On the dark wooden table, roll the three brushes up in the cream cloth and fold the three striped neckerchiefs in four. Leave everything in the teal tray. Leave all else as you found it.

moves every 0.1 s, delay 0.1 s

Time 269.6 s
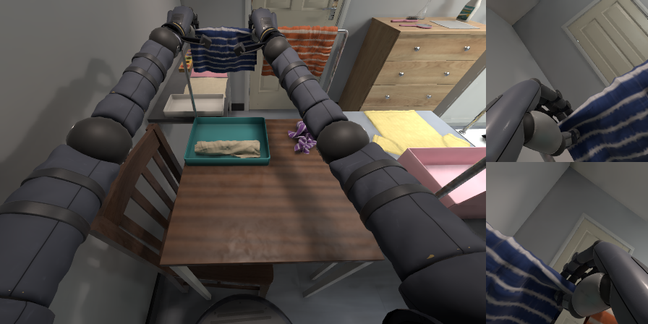C548 R508548443482549585490413547015t515532624i521562625m504561625r487562621l473564609e550566319 L459547441508557582494582443016t515468624i521437625m504438625r487438621l473436609e436559312 E496548

R501498497 L500498497t501488496i500507498m500503499
R501498497 L500498497i499507498m500503499l500502500
R501498497 L500497496t501491497
R501497497 L500496496t500492498i500506498
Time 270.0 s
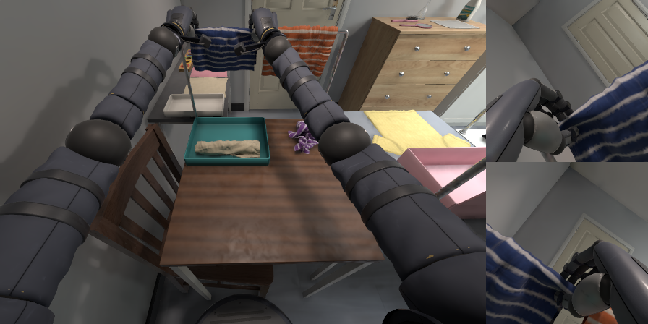C549 R508547442482549585490413548015t515531625i521561625m504561625r487562621l473564609e551567319 L458547440508557582494582443012t515465624i521437625m504438625r487441622l473441609e435560311 E496548

R500497497t500502500 L500497496
hold
Rt500504499 Lt500496499i500503500m500501500
R500500500 L499501501m500501500
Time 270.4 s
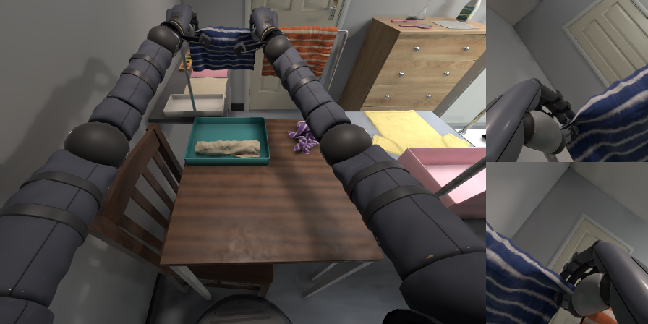C548 R509546441482549585490413547017t515530625i521561625m504561625r487562621l473564609e552568319 L459546439508557582494582443008t515463623i521441624m504439625r487443621l473442609e434562312 E496548

Rt500505499 Lt500499499
Rt500505499 Lt500499500i500501500l499501500
Lt499500500
Lt500501500i499500500
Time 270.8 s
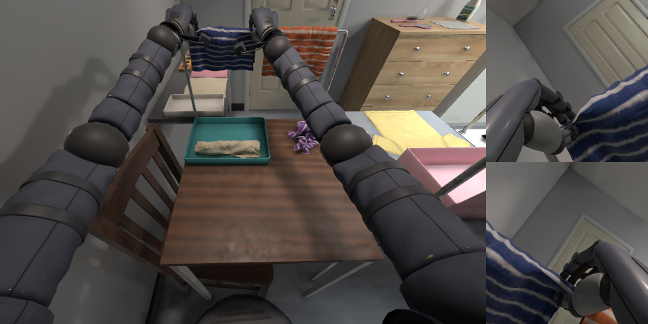C548 R509547441482549585490413547016t515531625i521561625m504561625r487562621l473564609e552568319 L458546439508557582494582443008t516464623i521441625m504440625r487443621l473442609e433562312 E496548

Rt500505498 Lt500501500
hold
Rt500506498 Li501500500m500500501
hold
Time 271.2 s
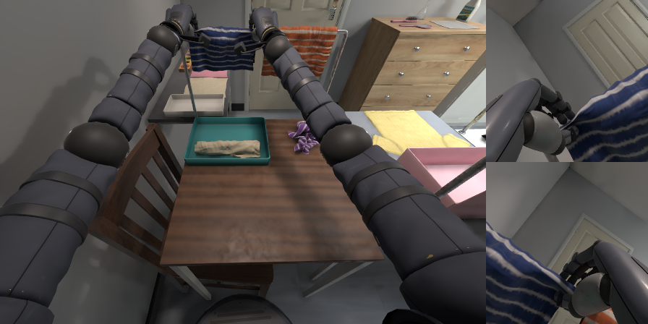C548 R509547441482549585490413548016t515531625i521561625m504561625r487562621l473564609e552568319 L458546439508557582494582443010t515465623i520440625m504440625r487443621l472443609e434561312 E496548

Lt500501501
Rt500506499
Rt500507499
Ll500501500
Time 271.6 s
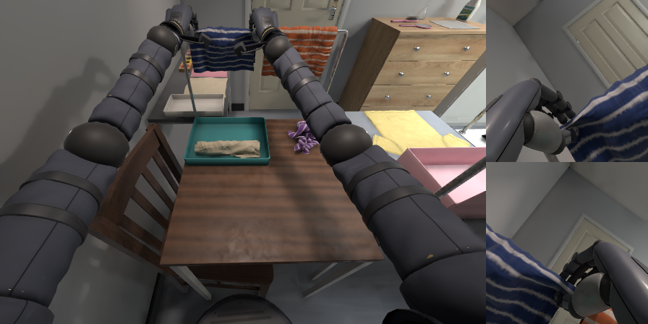C548 R509547441482549585490413548016t515531624i521561625m504561625r487562621l473564609e552568319 L458546439508557582494582443012t515466624i521439625m504439626r487443621l472443609e434561312 E496548

Lt500499500i500502500
hold
Lm500502499
Rt500508498 Ll500501500
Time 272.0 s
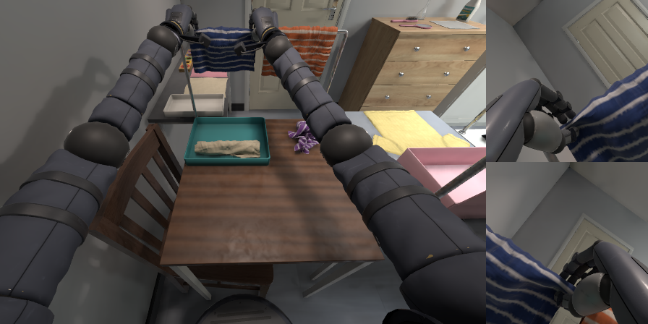C548 R509547441482549585490413548016t515531625i521561625m504561625r487562621l473564609e552568319 L458546439508557582494582443012t515466624i521439626m504439626r487443621l472443609e434561312 E496548

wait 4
Rt500509497
Rt500504499i500496500m500495500r500496500l500496500 Lt500496499i499504499m500503499
R500498500t500502500 Lt500491497i499506498m500504499
R500498499t500501500i500495500m500494500r500496500l500496500 Lt501487495i499508497m500505498r500501500
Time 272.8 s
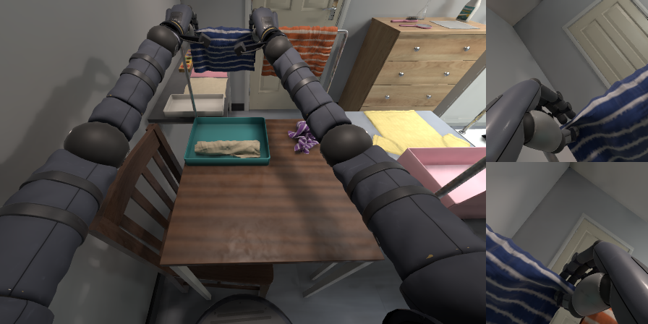C548 R509547441482549585490413548014t515531625i521561625m504560626r487560621l473562609e552568319 L458546439508557582494582443010t515465624i521440626m504439626r487443621l472444609e434561312 E496548

R500499499i500495500m500494500r500496500l500496500
R501500499i500495500m500493499r500496500l499496500 Lt500495499i500504499m501503499
Ri500494500m500492499r500496500l500496500 L499502502
R501502501i500494499m501492498r500495500l500495500 L500501501t500498500
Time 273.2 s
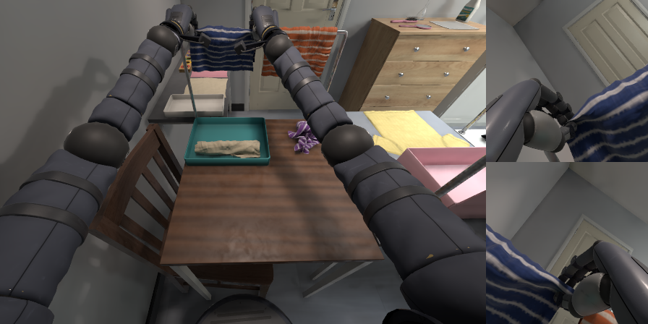C548 R509545440481548586490412547010t515530625i521555626m503555627r487555621l472557609e553569320 L459545439508557582494582443001t516459622i521443624m504442625r487444621l472444609e433562312 E496548

R500503500i500493499m501497498r500495500l500495500 Lt500496499i500503499m500502499
R501503500i500493498r501495500l500495500 L499501501t500495498i500504499r500501500
R501503500t500507499i500497499m500495498r501496500l500495500 L499500500t500494498m500503499
R501503500t501511497i499496498m500494498l500497500 L500500499t500493498i500505499
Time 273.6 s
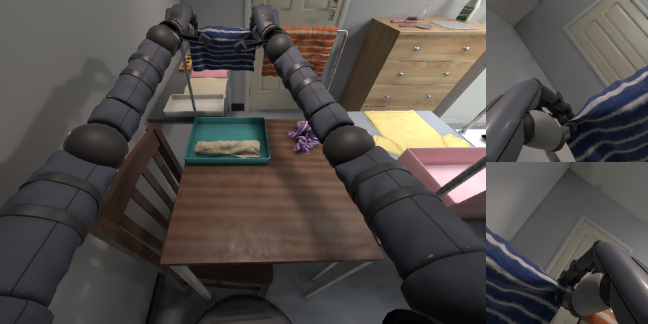C548 R509545440481548586490412547005t515532625i521549625m504553626r487549621l473551609e554569319 L458545438508557582494582443000t516458622i521444625m504443624r487444621l472444609e433562312 E496548

R501503499t501515496i499495498m500493498 L500499499r500501500l500501500
R501502499t501512497i499495498 L500498498
R501501498t500507498i500497499m501495498 L500497497t501493498i499506498m500502500l500502500
R501501497t500509498i500495499m501494498 L500497496m500502500r500501500
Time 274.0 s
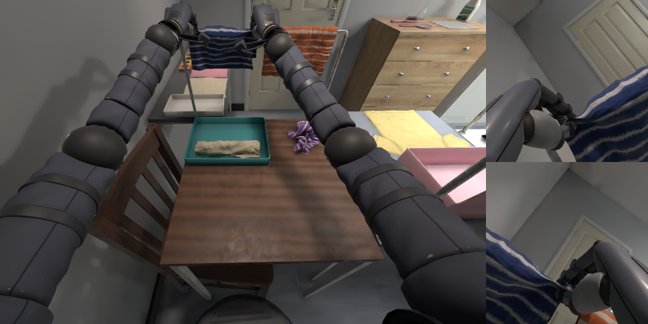C548 R509544439481548586490412547001t515535624i521550625m503551626r488547621l473549609e555570319 L458545437508557582494582443000t516457622i521443625m504444624r487445621l472445609e432563311 E496548

R501500496t501510497i500494498 L499496495
R501499497t501511497m500494498 L499496495i500507497m500502499l500501500
Rt501513496i499492497m500494498 Lt501493497r500501500
Rt501514495i499491497
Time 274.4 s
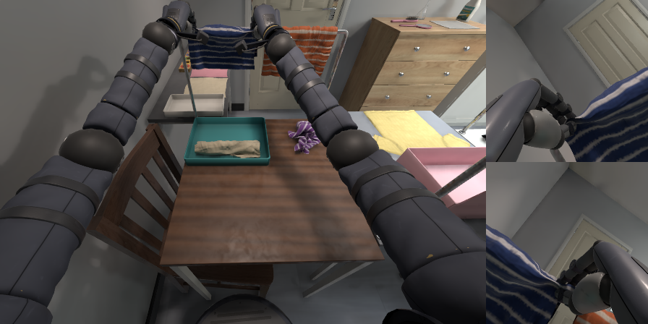C548 R509544437482549585490413548000t516535625i522551626m504550626r488547621l473549609e556571319 L458543435508557582494582443000t516457623i521443625m504445624r487446621l472447609e430565311 E496548

Rm501494497 Li499508498
Rm501494497 Lr500501500
Rt501515495
hold
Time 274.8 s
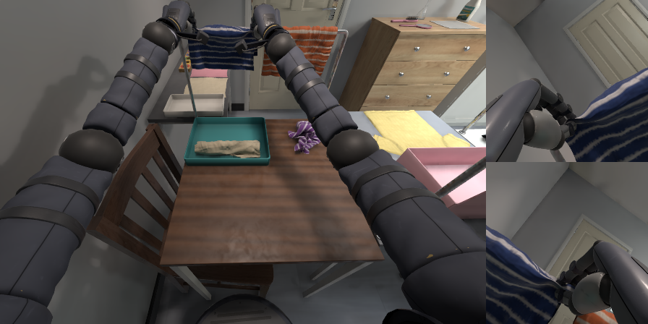C548 R509544437482549585490413548000t516535624i522550626m504549626r488547621l473549609e556571319 L458543435508557582494582443000t516457623i521444626m504445624r487447621l472447609e430565311 E496548

Lr500501500
hold
hold
Lr500501500
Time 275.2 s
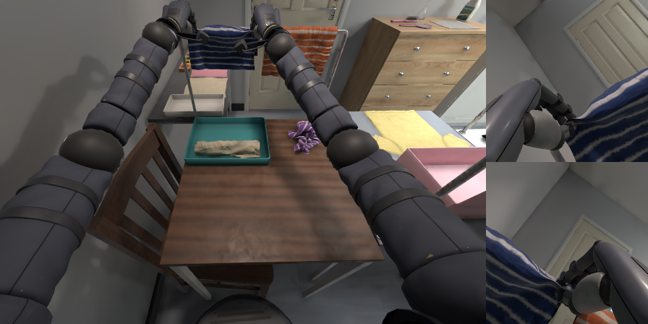C548 R509544437482549585490413547000t516535625i522550626m504549626r488547621l473549609e556571319 L458543435508557582494582443000t515457623i521444626m504445624r487448621l472447609e430565311 E496548

hold
hold
Lr500501500
hold
hold
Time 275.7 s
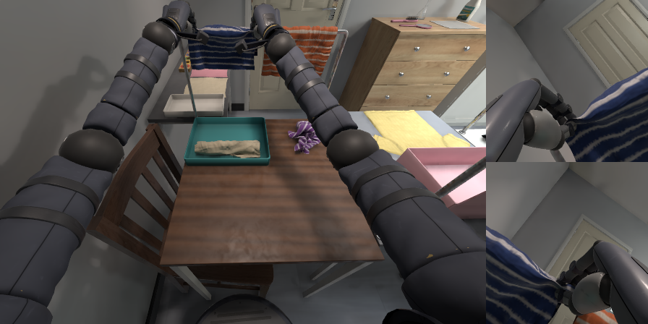C548 R509544437482549585490413547000t516535625i522550626m504549626r488547621l473549609e556571319 L458543435508557582494582443000t515457623i521444626m504445624r487449621l472447609e430565311 E496548

Lr500501500
hold
Rt501516495i498491496m501494497 Lt501492497i500507497
R500497496499500500500t502524491i498487494m501492495e507497500 L500498496t502484493i500511495m500504498r500501499
R500494491498500499500t502527489i498485493m501491495 L500496492t502480491i499513494m500505498
R500493488497500499500t502527489m501490495 L500494489500501500500e488504497
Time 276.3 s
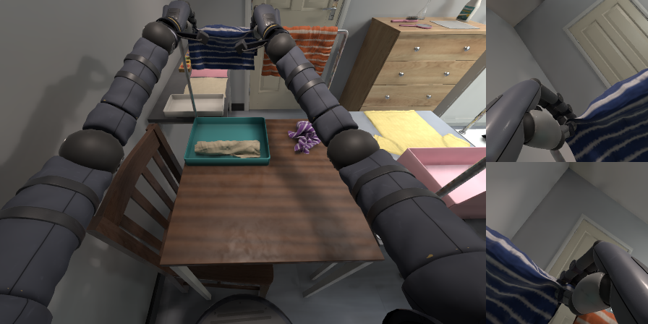C548 R509544437482549585490413548000t516535624i522550626m504549626r488547621l473549609e557571318 L458543434508557582494582443000t516457622i521444625m504446624r487450621l472447609e429565310 E496548

R500494488496500499500 L500494488r501501500e487504497
R499493488496500499500 L499494488
R499493488496500499500 L499495488500501500500
R499493488497500500500 L500494488
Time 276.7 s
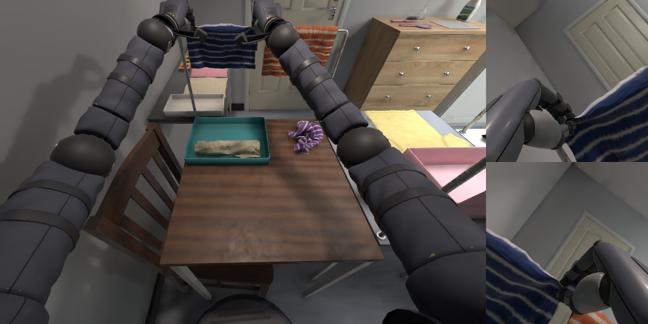C548 R509541432482553583489415552000t514536624i517551625m503549627r488547621l473549609e562570319 L458541430509557582494582443000t515456622i520443625m504446624r488452621l472447609e425567309 E496548

R500493488497500500500 L500494488
R500495486496499499500 L501495488498501500500
R500495484495499499500 L501496486496501500500i500515494
R500496482495499499500 L501496485496501500500
